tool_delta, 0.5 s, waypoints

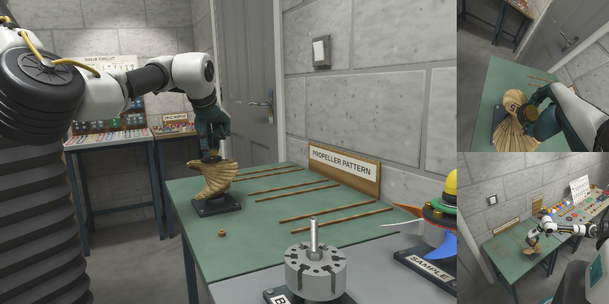R -60 169 757, 0 100 -1, 23 1 97, 39, tips 15 20 124, 23 73 125, 7 74 126, -10 40 65, -22 40 57. Base. Camera 322, -2 22 97, 100 7 0

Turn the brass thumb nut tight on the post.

R499502499499500394492t500504500i500496500m500494500r500500502l500500502 B500500500
